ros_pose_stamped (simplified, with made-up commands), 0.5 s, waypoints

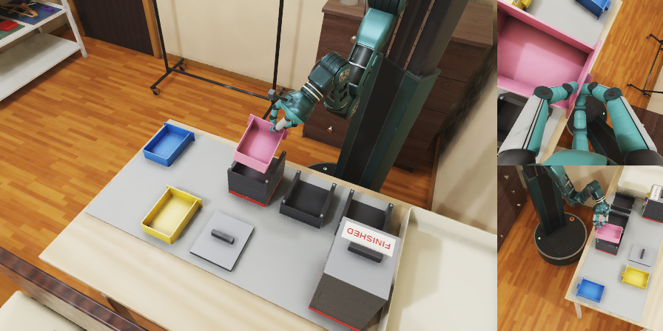R 491 66 198, 32 -42 -85, -82 -58 -2, 0, tips 0 -11 152, 5 3 150, -6 4 151. Base. Camera 947 693 900, -33 -57 -76, -87 49 1
pose: {position: {x: 0.4914, y: 0.0656, z: 0.1982}, orientation: {x: 0.851, y: -0.446, z: 0.251, w: 0.117}}
gripper: {position: 0.0000}
thumb: {thumb_x: 0.0000, thumb_y: -0.0114, thumb_z: 0.1524}
index: {index_x: 0.0048, index_y: 0.0028, index_z: 0.1497}
middle: {middle_x: -0.0064, middle_y: 0.0037, middle_z: 0.1513}
base: {forward: 0.0000, left: 0.0000, turn_left: 0.000}

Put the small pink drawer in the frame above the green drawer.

pose: {position: {x: 0.4875, y: 0.0726, z: 0.1677}, orientation: {x: 0.837, y: -0.488, z: 0.231, w: 0.090}}
gripper: {position: 0.0183}
thumb: {thumb_x: 0.0000, thumb_y: 0.0136, thumb_z: 0.1364}
index: {index_x: -0.0172, index_y: -0.0112, index_z: 0.1307}
middle: {middle_x: 0.0135, middle_y: -0.0143, middle_z: 0.1333}
base: {forward: 0.0001, left: 0.0000, turn_left: -0.001}
